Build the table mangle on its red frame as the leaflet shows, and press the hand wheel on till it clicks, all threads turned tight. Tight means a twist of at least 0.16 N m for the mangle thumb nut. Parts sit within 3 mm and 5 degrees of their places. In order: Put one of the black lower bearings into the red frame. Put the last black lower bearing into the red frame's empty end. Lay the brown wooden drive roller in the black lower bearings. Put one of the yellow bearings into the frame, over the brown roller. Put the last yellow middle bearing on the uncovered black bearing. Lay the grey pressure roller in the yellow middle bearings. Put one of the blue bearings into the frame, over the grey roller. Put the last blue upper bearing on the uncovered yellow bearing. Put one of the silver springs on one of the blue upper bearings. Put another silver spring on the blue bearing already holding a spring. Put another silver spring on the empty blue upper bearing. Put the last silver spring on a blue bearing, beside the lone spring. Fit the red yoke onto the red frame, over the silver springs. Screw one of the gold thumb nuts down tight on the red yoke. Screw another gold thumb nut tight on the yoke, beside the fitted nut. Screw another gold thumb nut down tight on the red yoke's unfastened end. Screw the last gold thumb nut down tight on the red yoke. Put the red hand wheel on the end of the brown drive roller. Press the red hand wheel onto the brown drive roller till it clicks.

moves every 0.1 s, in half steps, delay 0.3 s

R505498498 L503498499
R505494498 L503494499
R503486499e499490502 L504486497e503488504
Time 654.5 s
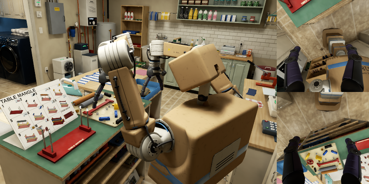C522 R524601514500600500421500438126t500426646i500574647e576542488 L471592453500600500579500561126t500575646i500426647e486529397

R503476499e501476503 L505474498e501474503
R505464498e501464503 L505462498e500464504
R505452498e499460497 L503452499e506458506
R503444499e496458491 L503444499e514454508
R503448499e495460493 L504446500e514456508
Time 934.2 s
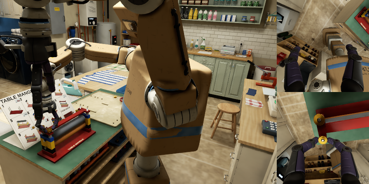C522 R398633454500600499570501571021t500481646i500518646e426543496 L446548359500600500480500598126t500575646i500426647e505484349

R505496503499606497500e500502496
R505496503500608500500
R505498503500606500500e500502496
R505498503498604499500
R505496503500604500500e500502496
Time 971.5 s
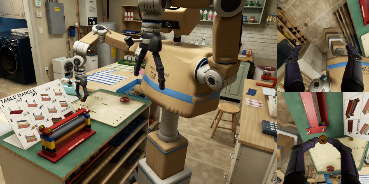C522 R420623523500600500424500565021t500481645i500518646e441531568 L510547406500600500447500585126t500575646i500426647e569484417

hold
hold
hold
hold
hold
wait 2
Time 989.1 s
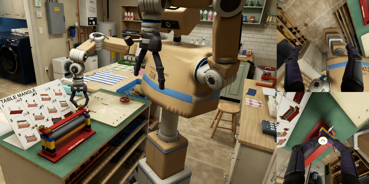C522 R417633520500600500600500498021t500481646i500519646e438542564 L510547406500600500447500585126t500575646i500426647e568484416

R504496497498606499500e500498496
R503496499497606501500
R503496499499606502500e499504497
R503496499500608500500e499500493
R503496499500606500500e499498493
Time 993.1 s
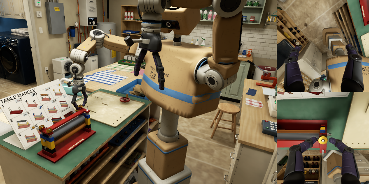C522 R417633520500600500540500592034t500474646i500525647e439538563 L510548406500600500448500585126t500575646i500426647e568484417

R503498499500392500500
R503496499502394501500
R503496499502394501500
R504496500500402500500
R504496500500438500500
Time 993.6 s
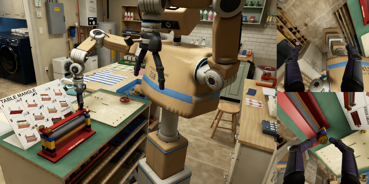C522 R417633520500600500445500584034t500474646i500525647e439537563 L510547406500600500448500585126t500575646i500426647e568484417

hold
hold
R502498501500500500500
hold
hold
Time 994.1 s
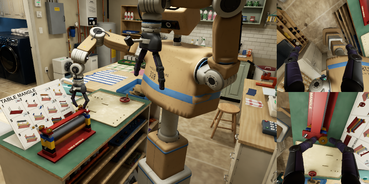C522 R417633520500600500405500531034t500474646i500525647e440534561 L510547406500600500448500585126t500575646i500426647e568484417

R504496500500504500500t500507500i500494500
R504496500500506500500t500513500i500488500
R504496500500506500500t500513500i500488500
R503498499499514502500t500502499i500497499
R502498501499548502500t500505496i500490495
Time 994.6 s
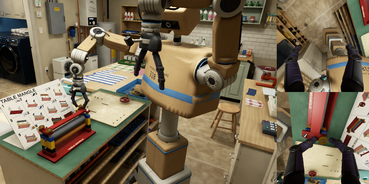C522 R417633520500600500405500532032t500476646i500524647e440535561 L510547406500600500447500585126t500575646i500426647e568484417

R502498501500584500500t500510494i500483492
R503498499500604500500t500512495i500481492
R503496499500604500500t500514495i500481493
R503496499497604501500
R504496500499608502500
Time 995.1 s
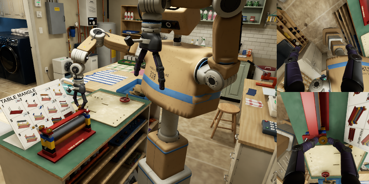C522 R417633520500600500423500563021t500481646i500519646e439536562 L510547406500600500447500585126t500575646i500426647e568484417

R504496500500608500500
R503496499500606500500
R503496499500606500500
R504496500500604500500e498506499
R504496500500604500500e499496493
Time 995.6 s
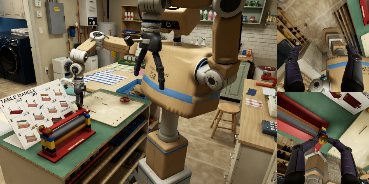C522 R417633520500600500510500599021t500482646i500519646e439541564 L510547406500600500447500585126t500575646i500426647e568484417

R504496500500606500500
R504496500500608500500e500498496
R504496500499606502500
R505496498499606502500e499502493
R504496497500608500500e499494493
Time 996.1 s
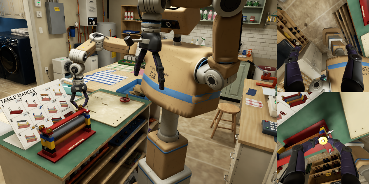C522 R417633520500600500589500546021t500482646i500519646e438543565 L510548406500600500447500585126t500575646i500426647e568484416

R503496499498604499500
R504496497498608499500e499504497
R503496499500606500500e499498493
R503496499500606500500
R504496497500604500500e499498493
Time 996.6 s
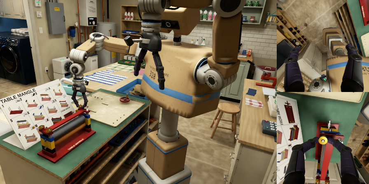C522 R417633520500600500587500450021t500482646i500519646e438542565 L510547406500600500447500585126t500575646i500426647e568484417

R503498499500606500500
R503496499500606500500e499502497
R503496499499608502500e500496496
R503496499499608502500
R503496499500606500500e499502497
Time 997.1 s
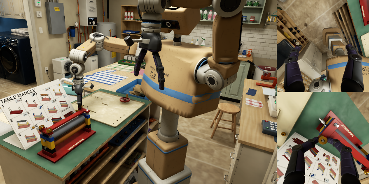C522 R417633520500600500507500400021t500481646i500518646e438543564 L510547406500600500448500585126t500575646i500426647e568484417

R503498499498606499500e500496496
R503496499500602500500
R503496499500564500500
hold
R503496499499504502500
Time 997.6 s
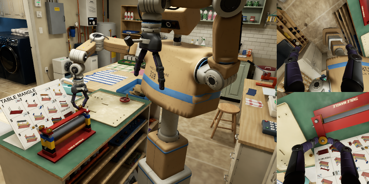C522 R417633520500600500415500447021t500481646i500518646e438542564 L510548406500600500448500585126t500575646i500426647e568484417

hold
hold
R503496499500496500500t500510497i500486495
R503496499500488500500t500503499i500495499
R503496499500452500500t500499500i500501500
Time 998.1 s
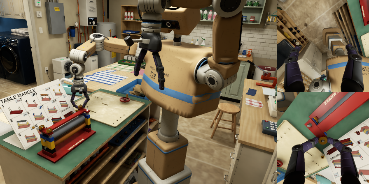C522 R417633520499600500407499464021t500481646i500518646e438543565 L510547406500600500447500585126t500575646i500426647e568484417

R503498499500414500500t500497500i500503500e501484489
R504498500502396501500t500496500i500505500
R503496502502392501500t500495500i500506500
R503496502500394500500i500504500
R503496499500394500500t500499500
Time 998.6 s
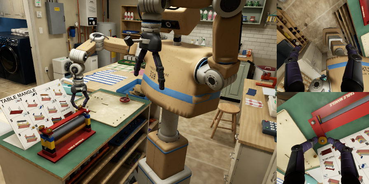C522 R417633520500600500424500435025t500478646i500520647e439541564 L510548406500600500447500585126t500575646i500426647e568484417

R504498500502394501500
R504498500502392501500
R503496499500392500500
R503496499500392500500e498506495
R504496500500392500500
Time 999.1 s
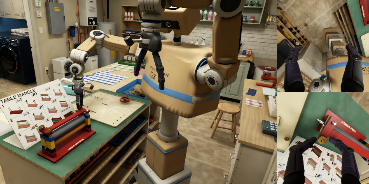C522 R417633520499600500523500403034t500474646i500525647e439538563 L510547406500600500447500585126t500575646i500426647e568484417

R503498502502394501500e498506495
R503496499502392501500
R504498500502392501500e498504495
R503496499500396500500
R502496501500394500500
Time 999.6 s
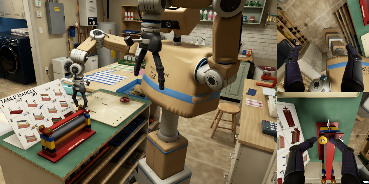C522 R417633520500600500590500457034t500474646i500525647e439538563 L510547406500600500447500585126t500575646i500426647e568484417

R503496499500394500500e499504497
R504498500500392500500
R503498502502394501500e499504497
R503496499501392503500
R504496500500392500500
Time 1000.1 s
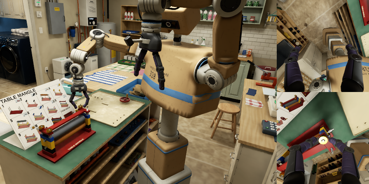C522 R417633519500600500585500553034t500475646i500525647e439538563 L510548406500600500448500585126t500575646i500426647e568484416

R504496500500394500500e499504497
R504496500500392500500
R502498501500394500500e498506495
R503496499500394500500
R504498500502392501500
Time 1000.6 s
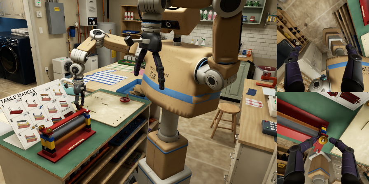C522 R417633520500600500501500600034t500475646i500525647e439538563 L510547406500600500448500585126t500575646i500426647e568484417

R503496499502394501500
R503496499500402500500
R504496500500438500500
R503498502500478500500
hold
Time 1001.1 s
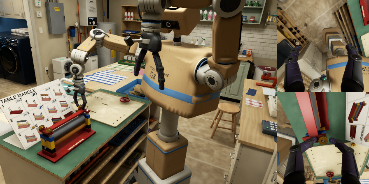C522 R417633520500600500417499556034t500475646i500525647e439536562 L510547406500600500447500585126t500575646i500426647e568484417

R503496499
hold
hold
hold
hold
